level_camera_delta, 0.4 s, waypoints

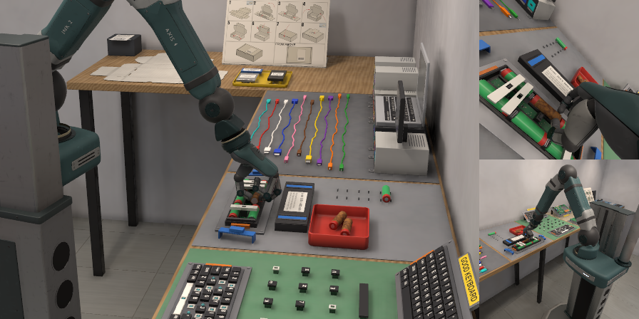R 33 655 1499, -15 99 -1, 98 14 -16, 5, tips 18 32 109, 19 59 106, 6 45 63. Base. Camera 681, 0 35 94, 100 0 0

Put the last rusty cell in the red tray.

R502508512500499499506t500496499i499504500m500500500 B500500500
